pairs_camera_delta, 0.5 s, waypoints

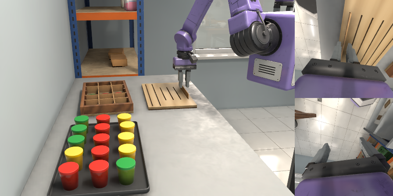R 710 -414 1469, 1 94 35, -84 19 -50, 94. L 164 -61 1244, 2 94 34, -99 5 -10, 20. Base. Camera 425, -1 -94 -35

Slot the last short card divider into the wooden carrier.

R: position x=+0 y=+0 z=+0 | L: position x=+1 y=+22 z=+7 rotation rx=+0.1 ry=+0.0 rz=+0.1 | base forward=+0 left=+0 turn_left=+0.0
